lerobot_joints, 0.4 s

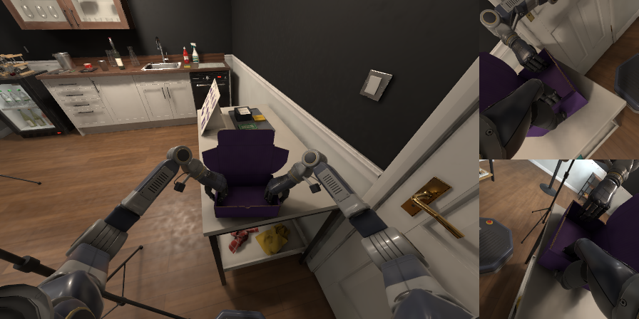R joints 31 58 -60 64 85 -91 -68, 513 -126 23, -11 -1 -99, -6 100 0, 4, tips 15 40 122, 20 58 124, 4 59 123, -12 60 120, -27 60 109. L joints 36 57 -62 76 83 -87 -61, 506 113 47, 0 0 -100, 2 100 0, 4, tips 16 -35 124, 22 -54 125, 4 -53 126, -12 -52 121, -26 -50 109. Torso joints 540. Base. Head 3 40. Camera 119 4 590, 76 4 -65, 5 -100 0
{"right_j1.pos": 31.4, "right_j2.pos": 57.9, "right_j3.pos": -60.4, "right_j4.pos": 64.1, "right_j5.pos": 84.8, "right_j6.pos": -91.1, "right_j7.pos": -67.6, "right_grip.pos": 4, "right_thumb_x.pos": 15.2, "right_thumb_y.pos": 39.6, "right_thumb_z.pos": 122.0, "right_index_x.pos": 20.4, "right_index_y.pos": 57.8, "right_index_z.pos": 123.9, "right_middle_x.pos": 4.1, "right_middle_y.pos": 58.9, "right_middle_z.pos": 123.4, "right_ring_x.pos": -12.4, "right_ring_y.pos": 59.7, "right_ring_z.pos": 120.3, "right_little_x.pos": -27.5, "right_little_y.pos": 60.3, "right_little_z.pos": 109.4, "left_j1.pos": 35.6, "left_j2.pos": 56.7, "left_j3.pos": -61.5, "left_j4.pos": 76.0, "left_j5.pos": 82.5, "left_j6.pos": -87.3, "left_j7.pos": -61.4, "left_grip.pos": 4, "left_thumb_x.pos": 15.7, "left_thumb_y.pos": -34.6, "left_thumb_z.pos": 124.1, "left_index_x.pos": 22.2, "left_index_y.pos": -53.9, "left_index_z.pos": 125.2, "left_middle_x.pos": 3.8, "left_middle_y.pos": -52.7, "left_middle_z.pos": 125.8, "left_ring_x.pos": -12.3, "left_ring_y.pos": -51.8, "left_ring_z.pos": 121.2, "left_little_x.pos": -26.4, "left_little_y.pos": -50.2, "left_little_z.pos": 109.4, "t1.pos": 539.8, "forward.pos": 0.0, "left.pos": 0.0, "turn_left.pos": 0.0, "pan.pos": 2.9, "tilt.pos": 40.1}

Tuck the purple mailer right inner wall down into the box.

{"right_j1.pos": 31.1, "right_j2.pos": 57.7, "right_j3.pos": -60.2, "right_j4.pos": 64.4, "right_j5.pos": 85.0, "right_j6.pos": -90.6, "right_j7.pos": -66.8, "right_grip.pos": 0, "right_thumb_x.pos": 19.2, "right_thumb_y.pos": 68.7, "right_thumb_z.pos": 106.8, "right_index_x.pos": 20.3, "right_index_y.pos": 41.1, "right_index_z.pos": 116.6, "right_middle_x.pos": 4.6, "right_middle_y.pos": 52.3, "right_middle_z.pos": 121.0, "right_ring_x.pos": -12.3, "right_ring_y.pos": 57.7, "right_ring_z.pos": 119.4, "right_little_x.pos": -27.8, "right_little_y.pos": 59.0, "right_little_z.pos": 109.4, "left_j1.pos": 34.6, "left_j2.pos": 57.4, "left_j3.pos": -61.2, "left_j4.pos": 73.8, "left_j5.pos": 83.2, "left_j6.pos": -87.7, "left_j7.pos": -63.2, "left_grip.pos": 0, "left_thumb_x.pos": 17.1, "left_thumb_y.pos": -62.1, "left_thumb_z.pos": 112.0, "left_index_x.pos": 20.3, "left_index_y.pos": -40.7, "left_index_z.pos": 119.3, "left_middle_x.pos": 4.4, "left_middle_y.pos": -46.1, "left_middle_z.pos": 122.6, "left_ring_x.pos": -12.0, "left_ring_y.pos": -49.5, "left_ring_z.pos": 120.2, "left_little_x.pos": -25.6, "left_little_y.pos": -49.2, "left_little_z.pos": 109.0, "t1.pos": 539.8, "forward.pos": 0.0, "left.pos": 0.0, "turn_left.pos": 0.0, "pan.pos": 2.8, "tilt.pos": 40.1}
